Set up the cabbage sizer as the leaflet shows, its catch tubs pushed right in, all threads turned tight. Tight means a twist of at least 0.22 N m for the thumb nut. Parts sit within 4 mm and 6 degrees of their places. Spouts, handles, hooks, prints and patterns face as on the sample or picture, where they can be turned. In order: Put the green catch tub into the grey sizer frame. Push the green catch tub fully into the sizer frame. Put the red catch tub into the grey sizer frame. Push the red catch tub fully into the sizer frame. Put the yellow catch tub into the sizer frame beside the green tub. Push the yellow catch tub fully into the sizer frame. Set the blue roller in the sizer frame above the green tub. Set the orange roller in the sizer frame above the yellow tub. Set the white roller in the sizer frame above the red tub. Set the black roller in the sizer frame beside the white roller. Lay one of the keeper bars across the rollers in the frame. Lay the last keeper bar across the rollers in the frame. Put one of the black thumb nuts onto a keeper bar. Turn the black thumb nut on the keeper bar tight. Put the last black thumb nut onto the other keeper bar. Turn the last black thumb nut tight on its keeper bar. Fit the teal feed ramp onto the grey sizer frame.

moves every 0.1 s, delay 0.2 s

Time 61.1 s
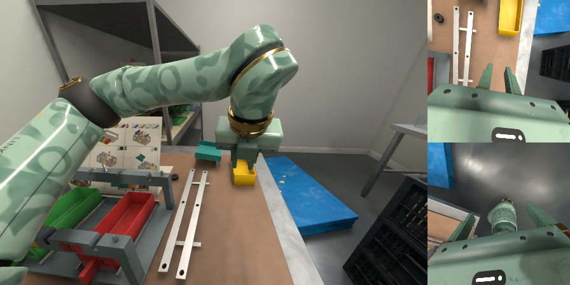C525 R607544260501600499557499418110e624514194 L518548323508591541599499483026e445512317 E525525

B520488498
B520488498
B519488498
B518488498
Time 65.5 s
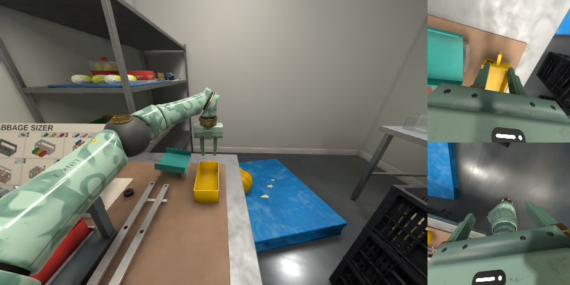C525 R607544260501600499557499418110e624514194 L496574383501600501600499498038e453530323 E525525

hold
hold
L500506499
L500514500500501500500
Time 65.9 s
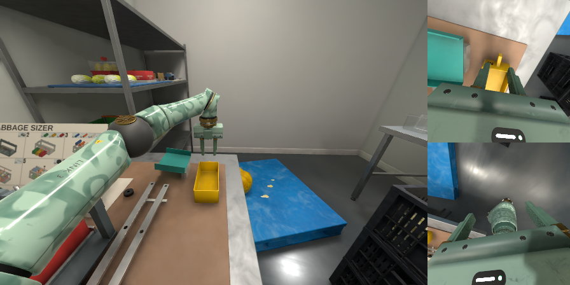C525 R607544260501600499557499418110e624514194 L495574383500600501600500498038e455530323 E525525

L500523500
L500527500
L500525500
L500520500
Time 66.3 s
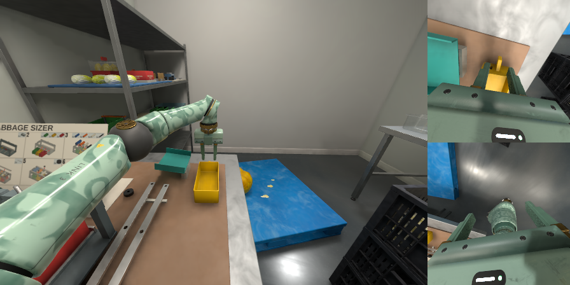C525 R607544260500600499557499418110e624514194 L496583383500600501600500497038e453535324 E525525

L500513499
L500507499
L500502500
hold
